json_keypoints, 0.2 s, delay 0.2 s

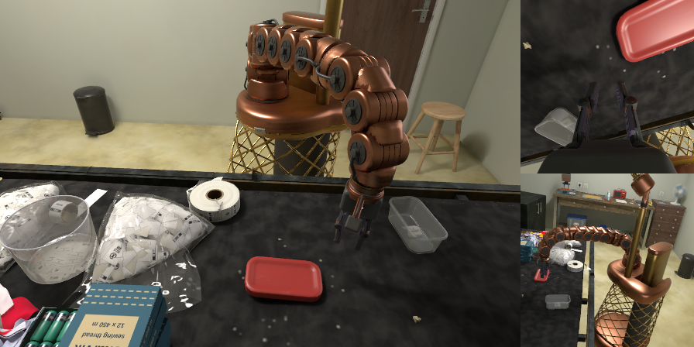R 384 620 106, 4 -4 -100, 42 -90 5, 30. Camera 851 847 608, -55 -61 -57, -75 67 1
{"arm": {"points": [379.7, 624.3, 226.2, 373.4, 642.5, 105.2, 394.7, 597.0, 107.7]}}

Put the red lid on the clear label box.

{"arm": {"points": [442.8, 612.2, 211.8, 431.9, 624.5, 90.6, 463.1, 589.1, 93.5]}}
